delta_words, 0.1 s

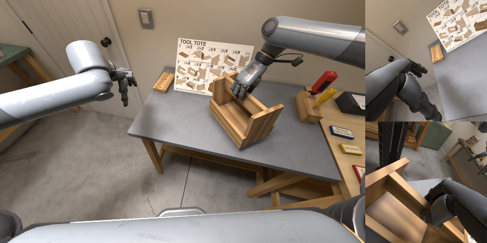R 264 406 440, 16 98 7, -89 18 -43, 12, tips 17 36 123, 25 64 125, 6 64 125, -14 63 120. L -214 377 423, -2 100 0, -1 0 -100, 96, tips 16 11 122, 29 -104 124, 6 -104 124, -18 -105 121. Base. Head -3 53. Camera 621, 0 80 59, 100 0 0

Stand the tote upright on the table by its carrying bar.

R right 33 up 6 near 11 cw 7 close 12t506538478i498476490m500487494r500496499 L left 1 near 2 tipaway 0t500500500i500500500m500500500r500500500 B500500500
